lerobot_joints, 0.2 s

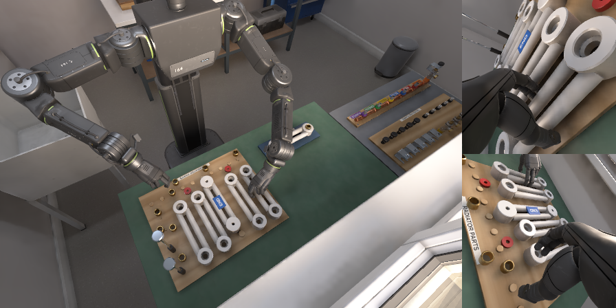R joints 79 88 -101 121 78 -35 0, 422 -320 910, -1 0 -100, 83 56 -1, 54, tips 12 6 104, 20 72 105, 5 72 105, -8 34 56, -17 32 50. L joints 64 13 -81 50 99 -44 -74, 621 2 809, 28 -1 -96, 1 100 -1, 56, tips 13 -5 105, 20 -74 106, 6 -73 106, -8 -34 55, -18 -33 50. Torso joints 738. Base. Camera 854 -307 1642, -45 31 -84, 54 84 2
{"right_j1.pos": 79.3, "right_j2.pos": 88.4, "right_j3.pos": -101.1, "right_j4.pos": 121.0, "right_j5.pos": 77.8, "right_j6.pos": -35.0, "right_j7.pos": 0.4, "right_grip.pos": 67, "right_thumb_x.pos": 12.2, "right_thumb_y.pos": 5.6, "right_thumb_z.pos": 104.4, "right_index_x.pos": 20.1, "right_index_y.pos": 72.3, "right_index_z.pos": 105.4, "right_middle_x.pos": 5.0, "right_middle_y.pos": 72.4, "right_middle_z.pos": 105.4, "right_ring_x.pos": -8.0, "right_ring_y.pos": 34.2, "right_ring_z.pos": 55.7, "right_little_x.pos": -17.5, "right_little_y.pos": 32.5, "right_little_z.pos": 50.4, "left_j1.pos": 63.6, "left_j2.pos": 13.1, "left_j3.pos": -81.4, "left_j4.pos": 50.1, "left_j5.pos": 98.7, "left_j6.pos": -44.1, "left_j7.pos": -74.4, "left_grip.pos": 70, "left_thumb_x.pos": 13.1, "left_thumb_y.pos": -5.1, "left_thumb_z.pos": 104.7, "left_index_x.pos": 20.3, "left_index_y.pos": -74.3, "left_index_z.pos": 105.7, "left_middle_x.pos": 5.5, "left_middle_y.pos": -73.1, "left_middle_z.pos": 105.5, "left_ring_x.pos": -8.5, "left_ring_y.pos": -34.1, "left_ring_z.pos": 55.4, "left_little_x.pos": -17.6, "left_little_y.pos": -33.1, "left_little_z.pos": 50.0, "t1.pos": 738.4, "forward.pos": 0.0, "left.pos": 0.0, "turn_left.pos": 0.0}

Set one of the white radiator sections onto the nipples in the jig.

{"right_j1.pos": 79.3, "right_j2.pos": 88.4, "right_j3.pos": -101.1, "right_j4.pos": 121.0, "right_j5.pos": 77.8, "right_j6.pos": -35.0, "right_j7.pos": 0.4, "right_grip.pos": 67, "right_thumb_x.pos": 12.4, "right_thumb_y.pos": 6.6, "right_thumb_z.pos": 104.4, "right_index_x.pos": 20.1, "right_index_y.pos": 72.5, "right_index_z.pos": 105.4, "right_middle_x.pos": 4.9, "right_middle_y.pos": 72.6, "right_middle_z.pos": 105.4, "right_ring_x.pos": -8.1, "right_ring_y.pos": 34.2, "right_ring_z.pos": 55.7, "right_little_x.pos": -17.3, "right_little_y.pos": 32.4, "right_little_z.pos": 50.5, "left_j1.pos": 63.6, "left_j2.pos": 13.2, "left_j3.pos": -81.4, "left_j4.pos": 50.1, "left_j5.pos": 98.7, "left_j6.pos": -44.2, "left_j7.pos": -74.5, "left_grip.pos": 61, "left_thumb_x.pos": 12.1, "left_thumb_y.pos": -9.1, "left_thumb_z.pos": 104.7, "left_index_x.pos": 20.3, "left_index_y.pos": -71.4, "left_index_z.pos": 105.7, "left_middle_x.pos": 5.5, "left_middle_y.pos": -68.1, "left_middle_z.pos": 105.5, "left_ring_x.pos": -8.5, "left_ring_y.pos": -34.2, "left_ring_z.pos": 55.2, "left_little_x.pos": -18.2, "left_little_y.pos": -33.2, "left_little_z.pos": 49.2, "t1.pos": 738.4, "forward.pos": 0.1, "left.pos": 0.0, "turn_left.pos": 0.0}
